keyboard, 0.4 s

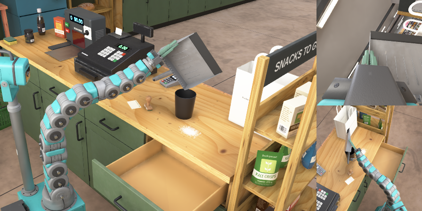R 104 583 1580, 76 -57 30, 61 80 -2, 3. Camera 1181, 2 50 86, 100 -4 0

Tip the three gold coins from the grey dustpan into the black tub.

> a13 f9 s34 i8 l3 x3
